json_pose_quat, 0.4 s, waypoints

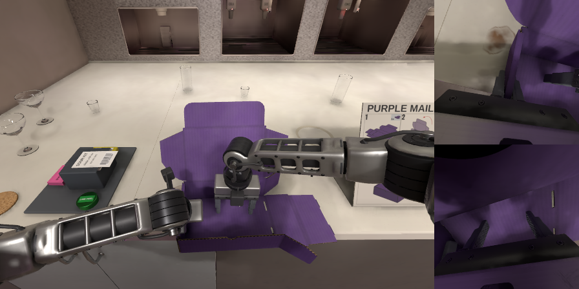R 458 -56 15, 1 0 -100, -5 -100 0, 80. L 437 85 26, 51 3 -86, 6 -100 0, 10. Base. Head -1 38. Camera 122 -1 511, 79 -1 -62, -2 -100 0
{"right": {"position": [0.458, -0.056, 0.015], "rotation": [0.000, -1.000, 0.024, -0.005], "gripper": 0.080}, "left": {"position": [0.437, 0.085, 0.026], "rotation": [0.005, -0.963, -0.028, -0.267], "gripper": 0.010}, "base": [0.000, 0.000, 0.000], "head": [-0.016, 0.667]}

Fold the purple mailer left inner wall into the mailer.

{"right": {"position": [0.455, -0.057, -0.001], "rotation": [0.003, -1.000, 0.016, 0.001]}, "left": {"position": [0.437, 0.085, 0.010], "rotation": [0.006, -0.965, -0.034, -0.260], "gripper": 0.024}}
